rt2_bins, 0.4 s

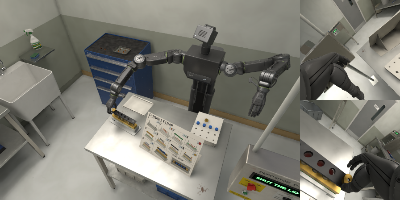R 623 -511 1033, -1 1 -100, 99 -13 -1, 44, tips 9 9 104, 20 65 105, 6 65 105, -8 34 56, -18 33 50. L 390 412 1304, 0 0 -100, -100 0 0, 81, tips 13 10 103, 18 -89 104, 3 -90 105, -11 -90 102, -24 -88 86. Base. Camera 1321 307 2197, -58 -38 -72, -50 87 -5

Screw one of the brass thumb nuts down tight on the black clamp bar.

0 141 121 128 128 128 128 178 129 132 127 128 128 128 128 128 128 128 128 128 128 128 128 129 129 127 128 128 128 0 128 128 128 128 128 128 128 128 128 128 128 128 128 128 128 128 128 128
